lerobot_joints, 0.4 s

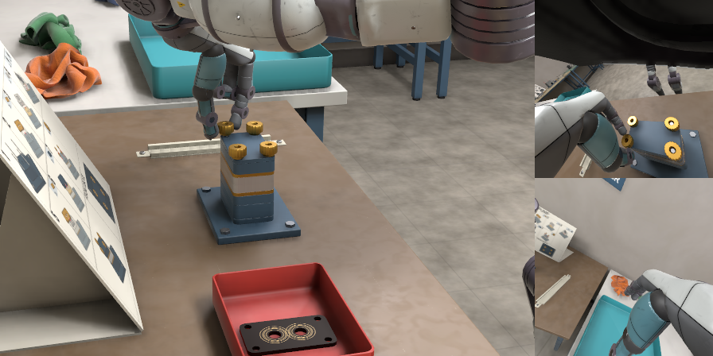R joints 29 106 -4 127 85 -58 42, 546 -430 444, 0 0 -100, 100 0 0, 119, tips 21 -14 152, 30 130 154, 6 130 155. L joints 83 27 -70 65 104 -96 -100, 734 113 133, 0 0 -100, 72 69 0, 17, tips 22 -31 153, 23 -81 155, 9 -55 81. Torso joints 524. Camera 837 1343 585, -12 -91 -40, -99 13 1
{"right_j1.pos": 29.4, "right_j2.pos": 106.0, "right_j3.pos": -3.7, "right_j4.pos": 127.1, "right_j5.pos": 84.6, "right_j6.pos": -58.4, "right_j7.pos": 41.6, "right_grip.pos": 100, "right_thumb_x.pos": 21.3, "right_thumb_y.pos": -13.5, "right_thumb_z.pos": 151.9, "right_index_x.pos": 30.0, "right_index_y.pos": 129.6, "right_index_z.pos": 153.6, "right_middle_x.pos": 5.7, "right_middle_y.pos": 130.3, "right_middle_z.pos": 154.5, "left_j1.pos": 83.4, "left_j2.pos": 27.3, "left_j3.pos": -69.8, "left_j4.pos": 65.4, "left_j5.pos": 104.0, "left_j6.pos": -96.4, "left_j7.pos": -99.9, "left_grip.pos": 14, "left_thumb_x.pos": 21.9, "left_thumb_y.pos": -30.9, "left_thumb_z.pos": 153.4, "left_index_x.pos": 23.4, "left_index_y.pos": -80.8, "left_index_z.pos": 154.9, "left_middle_x.pos": 8.8, "left_middle_y.pos": -55.1, "left_middle_z.pos": 81.3, "t1.pos": 523.6}

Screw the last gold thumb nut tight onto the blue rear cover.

{"right_j1.pos": 29.0, "right_j2.pos": 105.9, "right_j3.pos": -3.7, "right_j4.pos": 127.0, "right_j5.pos": 84.4, "right_j6.pos": -58.3, "right_j7.pos": 41.6, "right_grip.pos": 100, "right_thumb_x.pos": 21.2, "right_thumb_y.pos": -13.5, "right_thumb_z.pos": 151.9, "right_index_x.pos": 30.0, "right_index_y.pos": 129.5, "right_index_z.pos": 153.6, "right_middle_x.pos": 5.7, "right_middle_y.pos": 130.2, "right_middle_z.pos": 154.5, "left_j1.pos": 79.1, "left_j2.pos": 34.8, "left_j3.pos": -66.5, "left_j4.pos": 76.3, "left_j5.pos": 101.5, "left_j6.pos": -78.4, "left_j7.pos": -72.1, "left_grip.pos": 14, "left_thumb_x.pos": 21.8, "left_thumb_y.pos": -32.0, "left_thumb_z.pos": 153.4, "left_index_x.pos": 22.4, "left_index_y.pos": -83.4, "left_index_z.pos": 155.1, "left_middle_x.pos": 8.8, "left_middle_y.pos": -55.9, "left_middle_z.pos": 88.4, "t1.pos": 524.5}
